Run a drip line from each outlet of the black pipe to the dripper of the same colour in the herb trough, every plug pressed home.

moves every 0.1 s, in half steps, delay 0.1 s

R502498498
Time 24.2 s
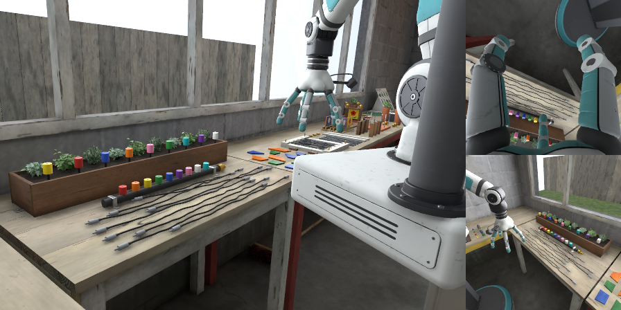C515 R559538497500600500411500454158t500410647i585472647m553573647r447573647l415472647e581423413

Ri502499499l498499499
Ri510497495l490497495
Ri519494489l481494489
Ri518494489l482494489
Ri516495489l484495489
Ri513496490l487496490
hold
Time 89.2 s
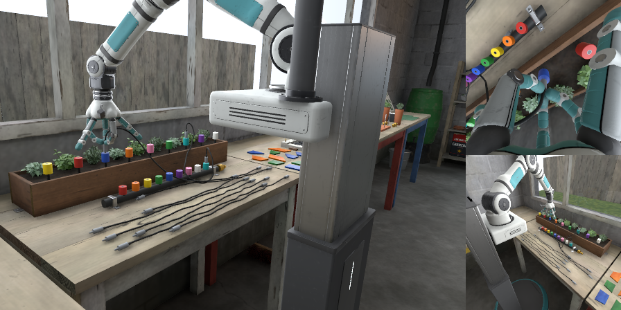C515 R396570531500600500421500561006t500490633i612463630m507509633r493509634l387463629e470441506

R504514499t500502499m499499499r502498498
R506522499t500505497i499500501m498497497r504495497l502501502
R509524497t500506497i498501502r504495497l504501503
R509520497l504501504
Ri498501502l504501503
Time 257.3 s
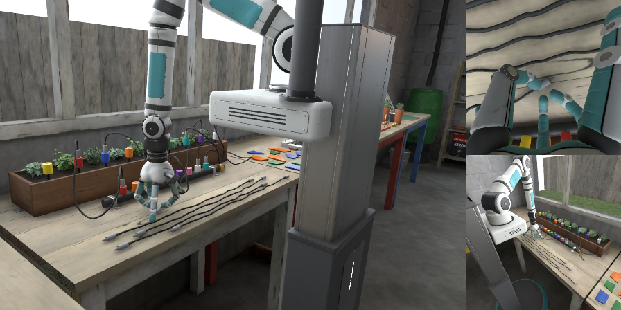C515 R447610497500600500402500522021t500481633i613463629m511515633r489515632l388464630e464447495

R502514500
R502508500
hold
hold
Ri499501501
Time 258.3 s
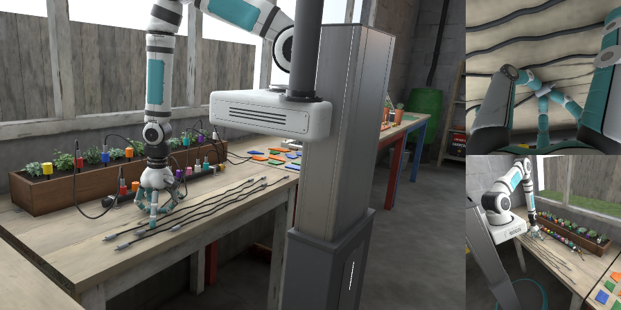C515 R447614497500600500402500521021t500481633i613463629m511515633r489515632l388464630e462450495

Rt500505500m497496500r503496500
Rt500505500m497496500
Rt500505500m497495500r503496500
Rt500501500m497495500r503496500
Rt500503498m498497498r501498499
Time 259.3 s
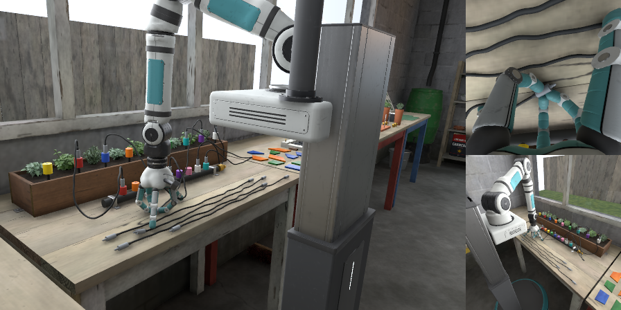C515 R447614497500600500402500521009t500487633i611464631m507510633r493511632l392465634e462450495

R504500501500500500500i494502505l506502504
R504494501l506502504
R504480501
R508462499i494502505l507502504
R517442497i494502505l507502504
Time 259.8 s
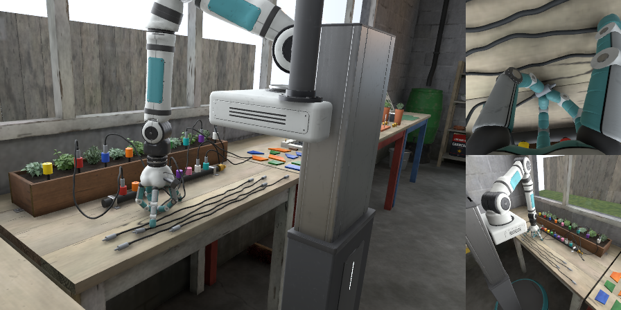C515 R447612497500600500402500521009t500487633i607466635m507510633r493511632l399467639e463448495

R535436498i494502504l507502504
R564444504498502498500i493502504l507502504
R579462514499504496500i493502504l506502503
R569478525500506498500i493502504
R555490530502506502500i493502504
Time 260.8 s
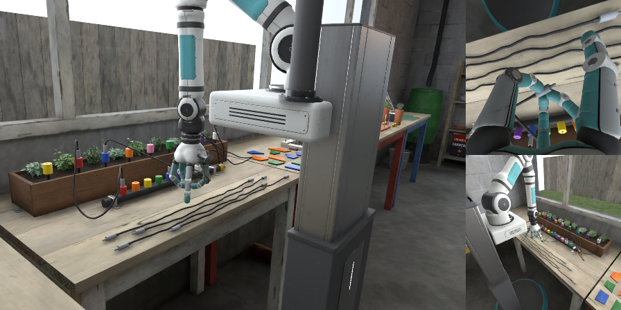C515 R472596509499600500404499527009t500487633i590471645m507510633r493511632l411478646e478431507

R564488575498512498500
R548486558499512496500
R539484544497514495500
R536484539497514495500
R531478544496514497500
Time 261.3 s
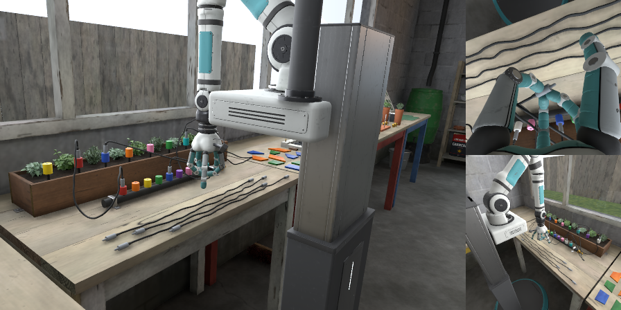C515 R482591527500600500405500531009t500487633i589471645m507510633r493511632l426498650e491427521

R518458556496518499500
R503438564498520502500
R485428560498520502500
R471428558498520500500
R457430559498520500500
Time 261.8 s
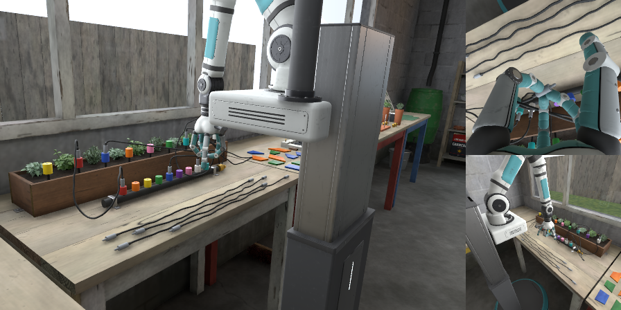C515 R481578542499600500408499538009t500487633i589471645m507510632r493511632l433497651e504418520

R448434562498518500500
R438442562498516500500
R430450562500514500500
R423462563500512500500
R419470565500512500500
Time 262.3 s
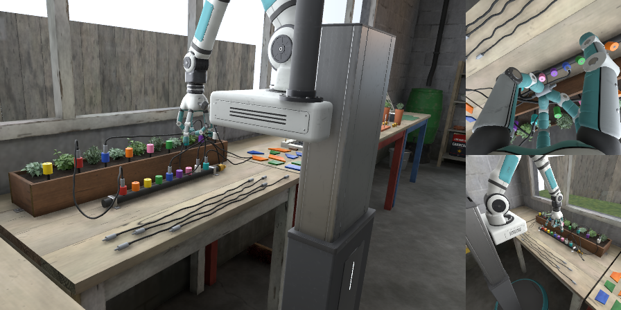C515 R466562558500600499413500549009t500487633i589471645m507510632r493511632l424478650e507415517

R417478566502512500500
R415488566502512500500
R417502566502510500500
R424520561502508500500
R442544548502506500500
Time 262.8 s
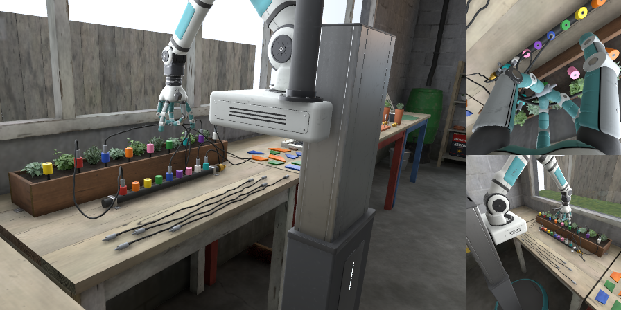C515 R444559574500600498418501558009t500487633i589471645m507510632r493511632l423472649e497425525

R462560532502504500500
R481562517
R492552509
R497540504504498501500
R498526502
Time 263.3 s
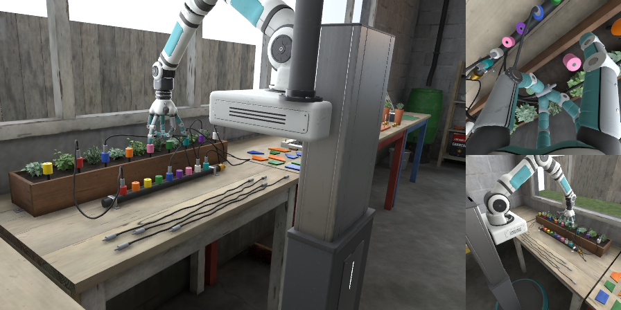C515 R435574581500600498421501561009t500487633i589471645m507510632r493511632l417470647e488439532

R500512500
hold
hold
R505486495
R508470487
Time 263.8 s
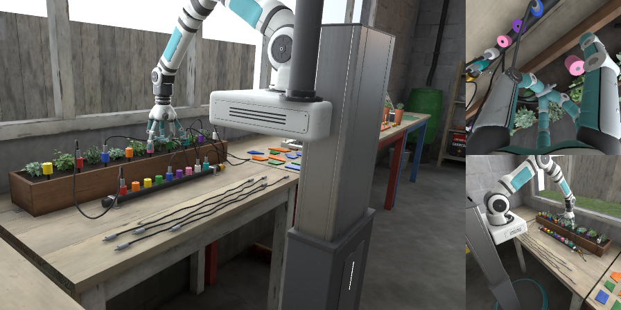C515 R434577582500600500421500561009t500487633i589471645m507510632r493511632l416471647e486441533

R510454477
R514444470
R516444458
R518450448
R519460438
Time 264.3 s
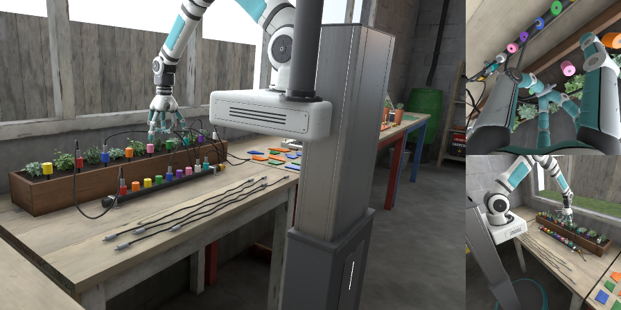C515 R437566575500600500421500561009t500487633i589471645m507510632r493511632l413471646e491431527

R518468432
R516470432
R514468433
R511460439
R506456446
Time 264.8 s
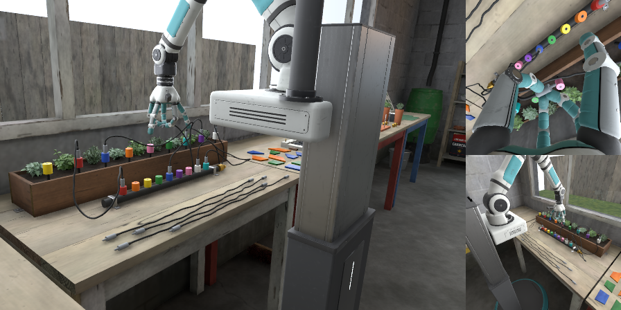C515 R441557558500600500421500561009t500487633i589471645m507510632r493511632l411471645e497420516

R501460460
R499468471
R501482486
R503492496
hold
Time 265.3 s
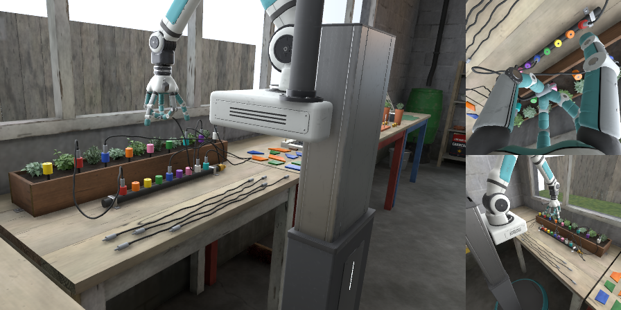C515 R441549548500600500421500561009t500487633i589471645m507510632r493511632l411471645e502414508

R502498500
hold
R500498502
R488502512
R471506523
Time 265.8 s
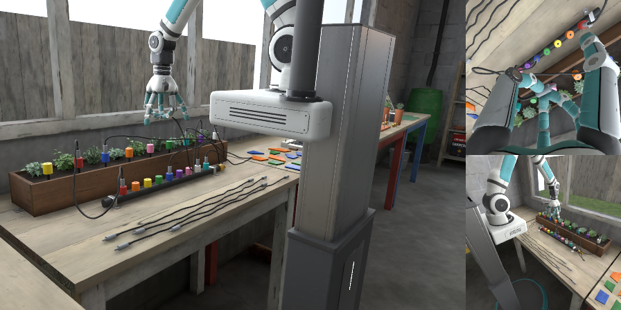C515 R440549548500600500421500561009t500487633i589471645m507510632r493511632l411471645e501414508

R452510538
R436514547
R430528552
R434546549
R455568535
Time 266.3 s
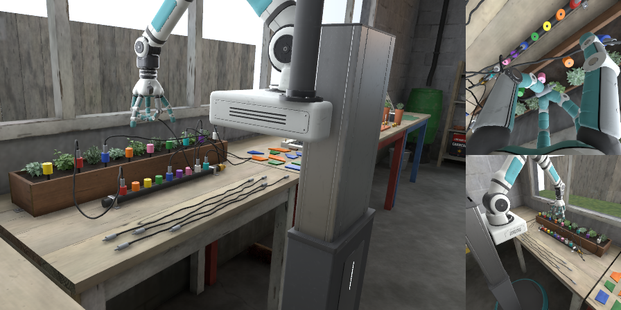C515 R425554559500600499421501561009t500487633i589471645m507510632r493511632l411471645e491424515

R478582518
R495578505
R502566500
R504548499
R504534499
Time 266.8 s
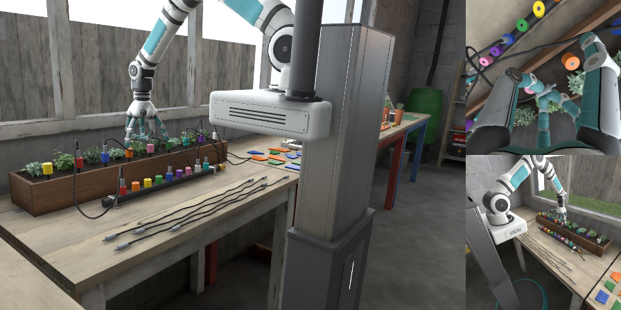C515 R420574562500600499421501561009t500487632i589471645m507510632r493511632l411471645e480438522

R504516499
R504504501
hold
hold
hold
R502506500
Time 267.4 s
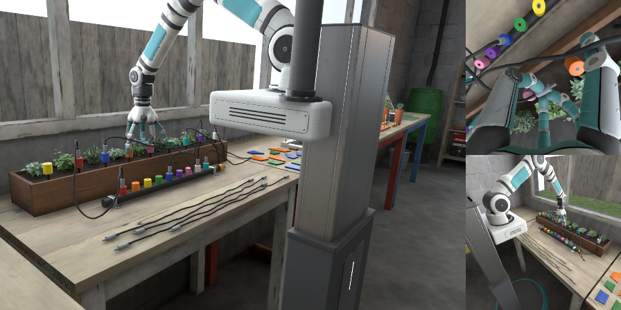C515 R420577562500600500421500561009t500487632i589471645m507510632r493511632l411471645e479441523

R502514500
R504518501t500509494m496493495r504493495
R506518501r504494496
R506518503t500508495r503494497
R507514505r503494496
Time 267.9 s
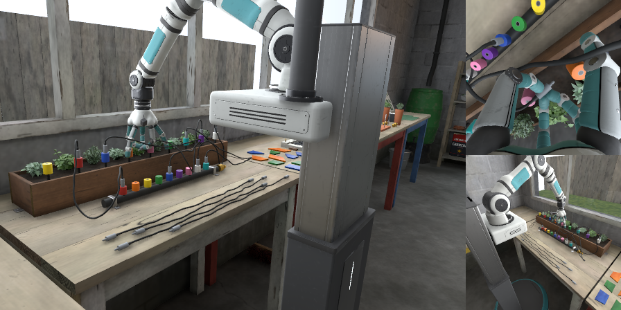C515 R420581563500600500421500561009t500488632i589471645m506512634r494511632l411471645e478443524

R507510505
R505504505
R504482501
R505458497500500500500m497493494r503494496
R520442500511494494500t500506496m497493495r502495496
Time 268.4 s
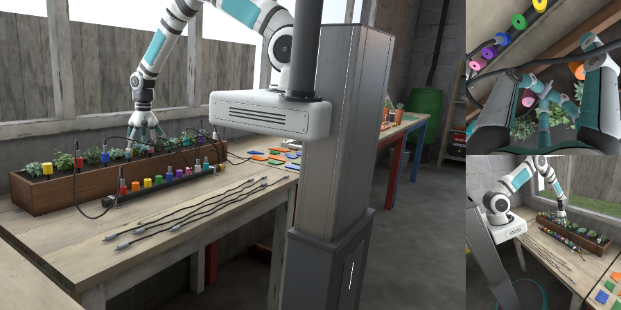C515 R420580563500600500421500561010t500488632i589471645m506512634r493511632l411471645e478444525

R544440506523490488500t500505497m498494496r502495497
R570468517527486485500t500506496m498493495
R591502527527486485500t500507496m497493495r503494496
R597528524528486483500t500507495m497492494r504493495
R592540511530486483500t500508495
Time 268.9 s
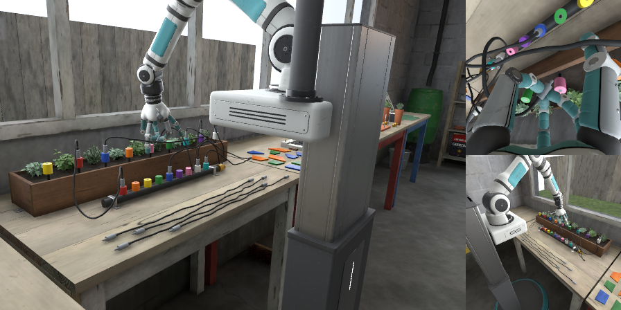C515 R436573568510597521415498552010t500488632i589471645m506512634r493511633l411471645e483433520

R574552493530486483500
R558558482530484483500
R540556481530484483500
R527548485529486485500
R518536489526488489500t500505496m498494495r502495496
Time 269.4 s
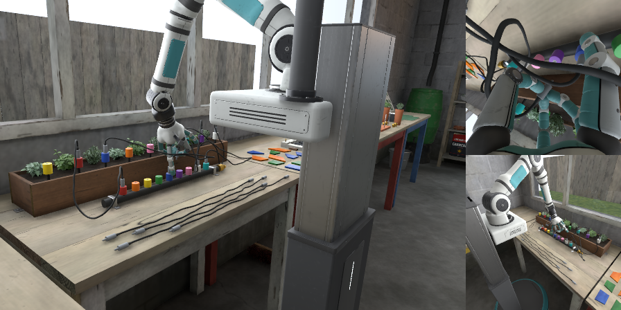C515 R453587566520586547408499539010t500488632i589471645m506512634r493511633l411471645e477438518

R513526494520490491500
R509514497511494494500t500506496m498493495
Rt500505497
R502498500502498500500m498494496
Rt500506496m498493495
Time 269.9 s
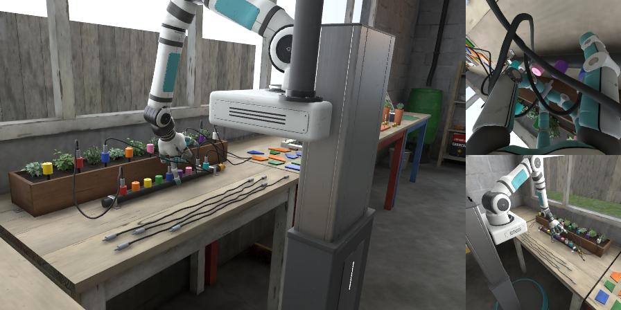C515 R454592565521578559406500534010t500488632i589471645m506512634r493511632l411471645e471446515

Rt500507496m497493495r503494496
Rt500507495m497492494
Rt500508495r504493495
hold
Rt500505497m498494496r502495497
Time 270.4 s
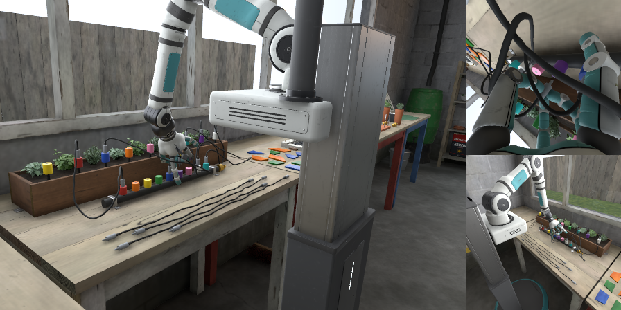C515 R454592565521578559406500533010t500488632i589471645m506512634r493511632l411471645e471446515

hold
hold
hold
hold
hold
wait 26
